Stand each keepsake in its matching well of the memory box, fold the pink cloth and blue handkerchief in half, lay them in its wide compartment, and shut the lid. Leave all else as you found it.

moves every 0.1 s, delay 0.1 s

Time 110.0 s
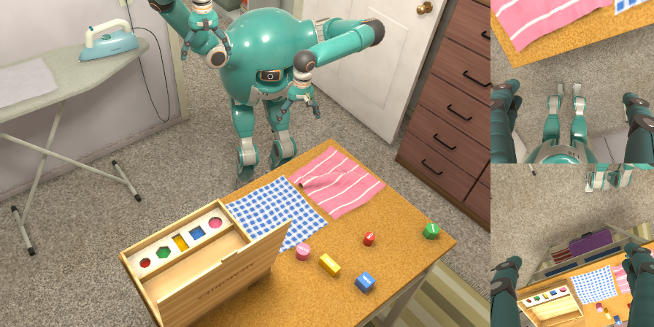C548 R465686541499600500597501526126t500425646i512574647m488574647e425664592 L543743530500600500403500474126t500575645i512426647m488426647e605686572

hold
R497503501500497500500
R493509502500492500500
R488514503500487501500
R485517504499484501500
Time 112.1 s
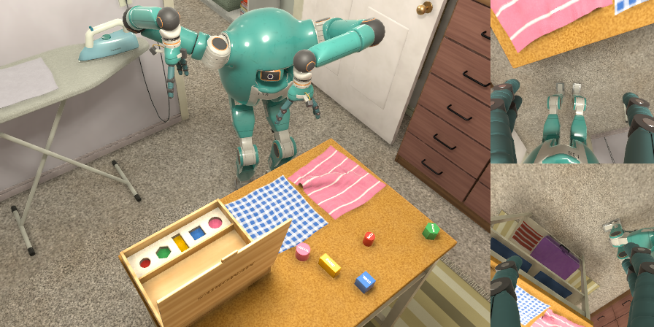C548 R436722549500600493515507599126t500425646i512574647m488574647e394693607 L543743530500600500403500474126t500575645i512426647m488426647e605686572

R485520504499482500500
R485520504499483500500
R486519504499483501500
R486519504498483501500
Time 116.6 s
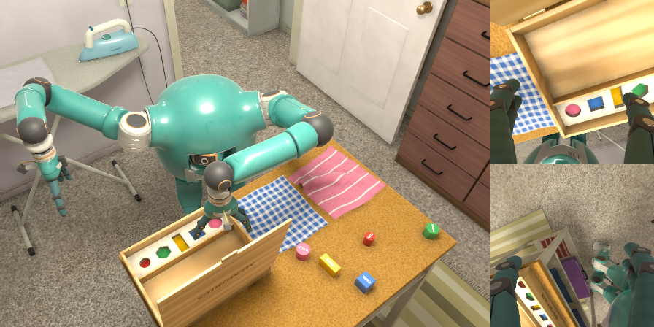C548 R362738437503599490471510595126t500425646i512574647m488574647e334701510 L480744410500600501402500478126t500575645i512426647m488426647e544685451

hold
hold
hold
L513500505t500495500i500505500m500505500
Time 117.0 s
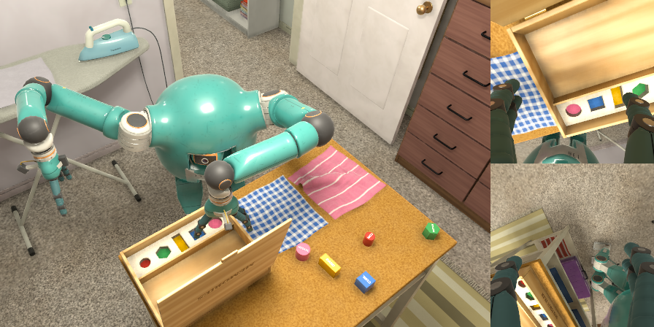C548 R363738438502599490471510595126t500425646i512574647m488574647e334701510 L481743411500600500402500478126t500575645i512426647m488426647e544685451

L528499512t500488500i500512500m500512500
L539499515500499500500t500488500i500512500m500512500
L545501515t500490500i500511500m500511500
L547504512501499500500t500493500i500511500m500511500
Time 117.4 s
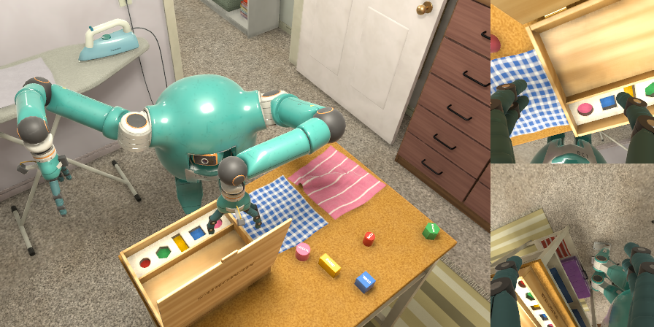C548 R363738438503599490471510595126t500425646i512574647m488574647e334701510 L491743415500600500403500478111t500565646i512437647m488437647e555685455

L549507509t500495500i500511500m500511500e538506524
L548510504500499500500t500495500i500511500m500511500e533507523
L547513499t500494500i500510500m500510500e529510521
L546517494500499500500t500492500i500504500m500504500e524512517
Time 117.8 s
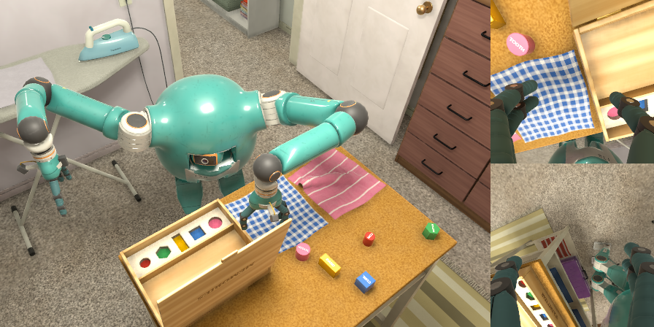C548 R363738438503599490471510595126t500425646i512574647m488574647e334701510 L513746418500600500403500476090t500557646i512450647m488450647e571688465

L544520490t500491500i500503500m500503500
L541522485500499499500t500500499i500502500m500502500
L537523483t500490500i500513499m500513499
L529519484t500497500i500501500m500501500
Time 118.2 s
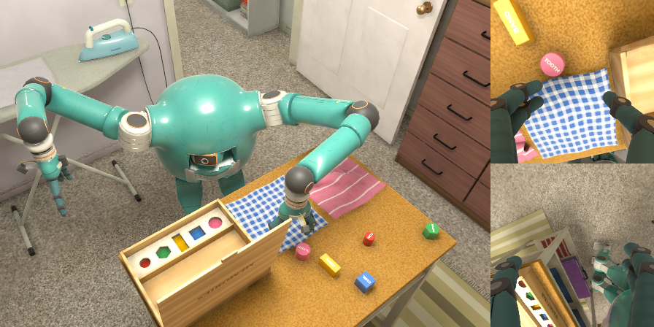C548 R363738438503599490471510595126t500425646i512574647m488574647e334701510 L532754414500600500403500475077t500549646i512455647m488455647e581694471

L520514488500499500500t500496500i500501500m500501500
L510507494i500495500m500495500
L503502498
L500500500t500501500
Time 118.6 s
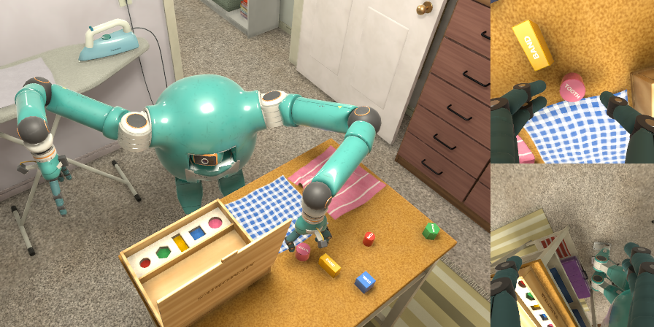C548 R363738438502599490471510595126t500425646i512574647m488574647e334701510 L542761409500600501404500474069t500545646i512459647m488459647e583698471

hold
L499502501t500496500i500504500m500504500
L497511505i500505500m500505500
L494522509499500500500t500495500i500505500m500505500
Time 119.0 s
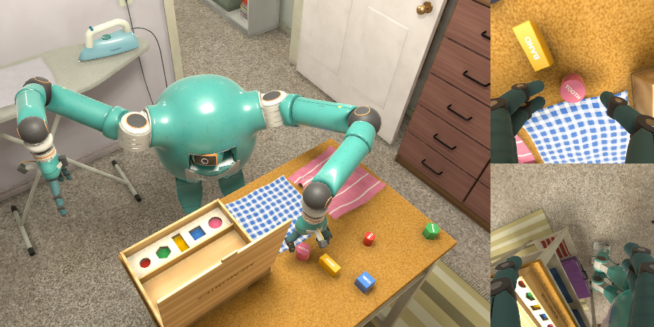C548 R363738438502599490471510595126t500425646i512574647m488574647e334701510 L541761409500600500404500474070t500544646i512457647m488457647e583698471

L495524507t500495500i500505500m500505500
L498520503t500495500i500504500m500504500
L500512501t500492498i500506499m500506499
Lt500498500i500502500m500502500
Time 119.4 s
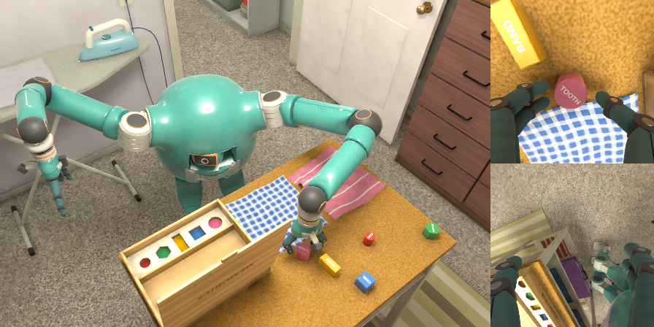C548 R363738438502599490471510595126t500425646i512574647m488574647e334701510 L540770411500600499404500474058t500538646i512463647m488463647e584702471

hold
hold
L501498499t500491500i500508500m500508500
L501497498501501500500t500498500i500501500m500501500
L500497498t500493498i500505499m500505499
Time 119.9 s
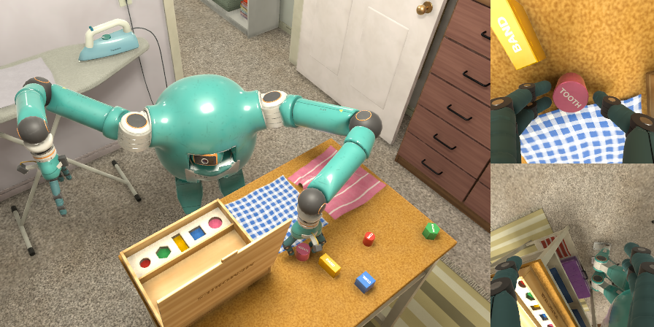C548 R363738438502599490471510595126t500425646i512574647m488574647e334701510 L540771411500600500404500474050t500534646i512467647m488467647e584702471

L500499499500500500500t500494500i500505500m500505500
Lt500495500i500505500m500505500e498495500
Lt500497501i500504501m500504501
Lt500498500i500501500m500501500
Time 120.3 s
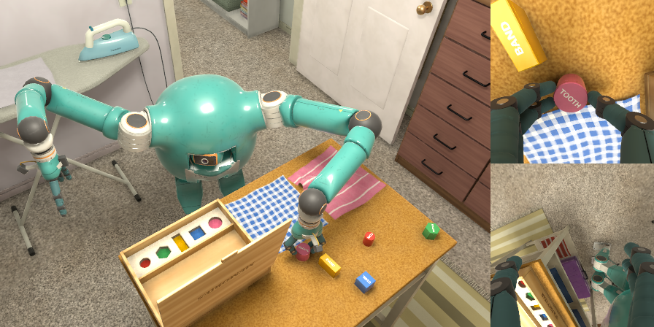C548 R363738438502599490471510595126t500425646i512574647m488574647e334701510 L540771411500600500403500474038t500528645i512472646m488472646e584701471

Lt500493498i500504499m500504499
L500498500t500488496i500508498m500508498
L500487500t500487495i500510497m500510497
L499472500t500487496i500511497m500511497
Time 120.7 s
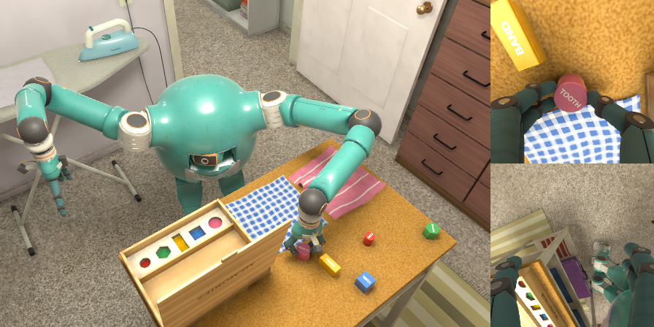C548 R363738438502599490471510595126t500425646i512574647m488574647e334701510 L540770411500600500403500474036t500526645i512473647m488472647e584701471

L495461501500501500500
L489458504500504500500
L477468510500508500500
L464481515500512500500
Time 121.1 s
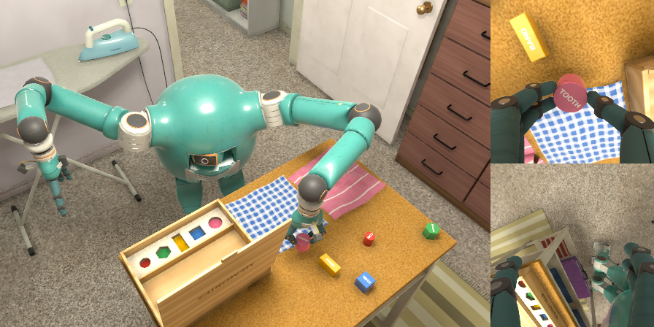C548 R363738438502599490471510595126t500425646i512574647m488574647e334701510 L536753412500600500402500478035t500526645i512473646m488473646e582694472

L456491518500514500500e486489490
L454496520501515499500e484490488
L454499520501516500500e482491486
L455501519500516500500
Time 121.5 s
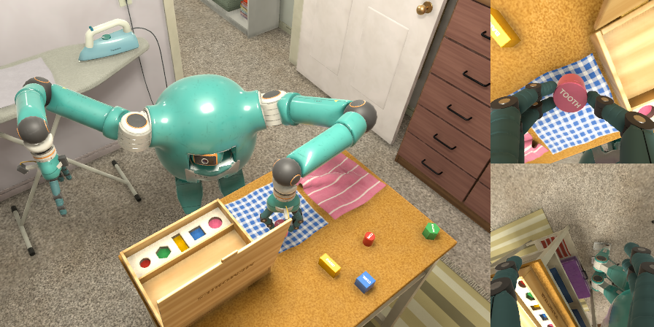C548 R363738438502599490471510595126t500425646i512574647m488574647e334701510 L520750420501600500400501497035t500526645i512473646m488473646e577691469

L455501519500515500500
L455503520500515500500
L454503520500515501500
L455503519500515501500
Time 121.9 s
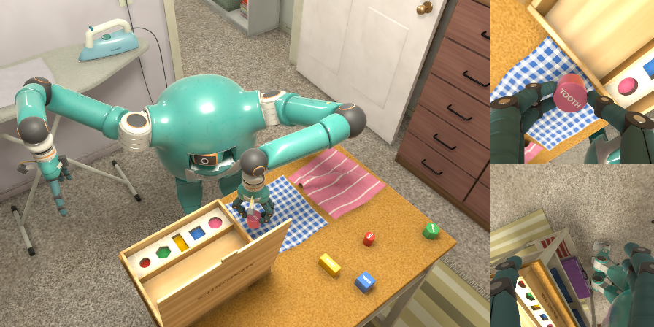C548 R363738438502599490471510595126t500425646i512574647m488574647e334701510 L500750428501600499402501521035t500526645i512473646m488473646e567688461

L456503518500515500500e468493484
L458504518500515500500
L465504515500512500500
L475502510500508500500
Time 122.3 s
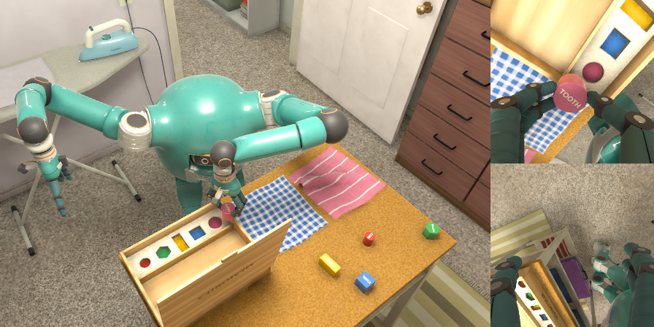C548 R363738438502599490471510595126t500425646i512574647m488574647e334701510 L480752437501600499410501543035t500526645i512473646m488473646e553686454

L488501505500504501500
hold
L500500500
L500500500
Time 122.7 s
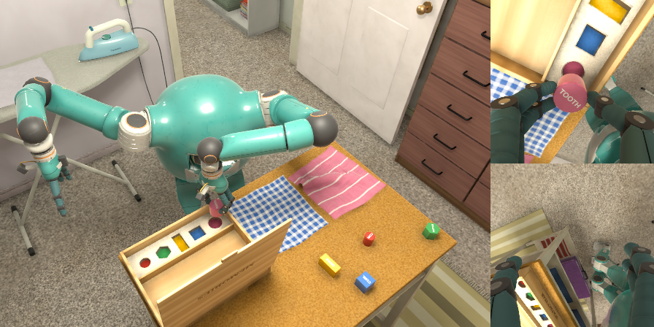C548 R363738438502599490471510595126t500425646i512574647m488574647e334701510 L474753440501600499413501550035t500526645i512473646m488473646e547686451

L499502499
L497510497
L494519494
L495522495
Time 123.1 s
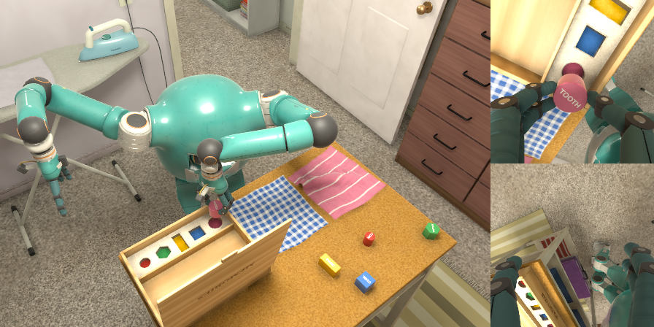C548 R363738438502599490471510595126t500425646i512574647m488574647e334701510 L473754439500600499413501550035t500526645i512473646m488473646e547687450

L498519498
L499511500
L500504500
hold
